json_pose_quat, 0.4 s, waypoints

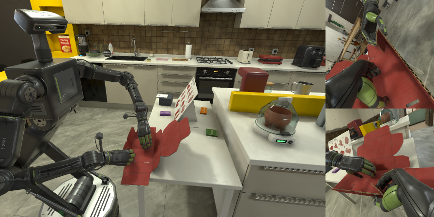R 400 -86 788, -2 85 -53, 100 2 0, 23, tips 16 29 123, 21 66 124, 4 68 125, -13 66 122, -27 68 109. L 486 31 757, 28 -1 -96, -7 100 -3, 64, tips 12 -7 124, 20 -85 125, 4 -86 125, -12 -88 122, -28 -89 109. Base. Camera 630 -802 1394, -5 90 -43, 100 7 2
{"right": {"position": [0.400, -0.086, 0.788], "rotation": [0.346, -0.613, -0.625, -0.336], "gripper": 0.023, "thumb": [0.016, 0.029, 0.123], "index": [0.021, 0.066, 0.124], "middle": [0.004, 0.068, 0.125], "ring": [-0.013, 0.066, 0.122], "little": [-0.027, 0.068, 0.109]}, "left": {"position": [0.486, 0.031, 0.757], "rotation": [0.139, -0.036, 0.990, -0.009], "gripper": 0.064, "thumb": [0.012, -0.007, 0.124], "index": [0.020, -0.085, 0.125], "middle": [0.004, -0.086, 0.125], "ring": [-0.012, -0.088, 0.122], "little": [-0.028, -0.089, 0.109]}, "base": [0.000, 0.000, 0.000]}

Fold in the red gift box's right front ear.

{"right": {"position": [0.403, -0.086, 0.787], "rotation": [0.346, -0.614, -0.625, -0.336], "gripper": 0.002, "thumb": [0.016, 0.042, 0.120], "index": [0.021, 0.056, 0.122], "middle": [0.004, 0.062, 0.123], "ring": [-0.013, 0.062, 0.122], "little": [-0.027, 0.064, 0.109]}, "left": {"position": [0.483, 0.036, 0.739], "rotation": [0.132, -0.035, 0.991, 0.004], "gripper": 0.063, "thumb": [0.015, -0.008, 0.124], "index": [0.021, -0.086, 0.125], "middle": [0.004, -0.087, 0.125]}}
